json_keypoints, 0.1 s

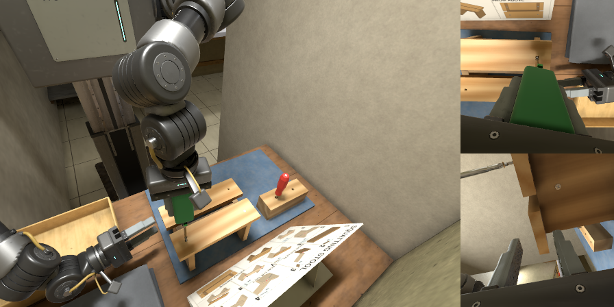R 506 -49 147, -8 100 0, 1 0 -100, 41. L 599 13 316, 0 0 -100, -28 -96 0, 42. Base. Camera 850 -86 723, -56 48 -68, 58 81 9
{"right": {"points": [514.8, -168.3, 147.1, 505.4, -48.6, 177.3, 505.9, -48.6, 116.8]}, "left": {"points": [598.9, 13.2, 435.8, 590.1, -16.9, 316.0, 607.1, 42.5, 315.7]}, "base": [0.0, 0.0, 0.000]}

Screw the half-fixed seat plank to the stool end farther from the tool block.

{"right": {"points": [517.8, -168.3, 145.7, 508.6, -48.6, 175.9, 508.8, -48.6, 115.4]}, "left": {"points": [601.5, 13.5, 421.1, 594.2, -11.8, 301.2, 608.9, 38.1, 301.1]}}
